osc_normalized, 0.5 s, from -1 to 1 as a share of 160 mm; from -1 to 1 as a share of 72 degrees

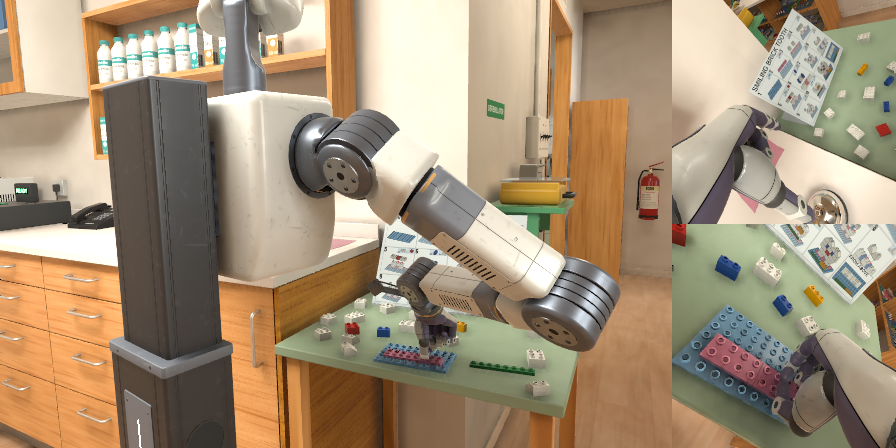R 408 -126 13, 0 0 -100, 96 26 0, 0, tips 17 38 106, 19 51 107, 7 44 74, -10 40 66, -21 39 59. L 441 320 380, 0 0 -100, -91 42 0, 72, tips 15 12 123, 15 -105 124, 7 -44 74, -10 -40 66, -21 -39 60. Base. Camera -473 -663 447, 74 66 -14, 67 -74 -3

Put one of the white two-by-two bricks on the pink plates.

[-0.002, 0.002, 0.177, 0.000, 0.000, 0.000, 1.00, 0.018, 0.111, -0.072, 0.023, -0.100, -0.078, 0.000, 0.000, -0.016, 0.000, 0.001, -0.011, 0.002, 0.003, -0.016, 0.000, 0.000, 0.000, 0.000, 0.000, 0.000, -0.50, 0.000, 0.000, 0.000, 0.000, 0.000, 0.000, 0.000, 0.000, 0.000, 0.000, 0.000, 0.000, 0.000, 0.000, 0.000, 0.000, 0.000, 0.000]
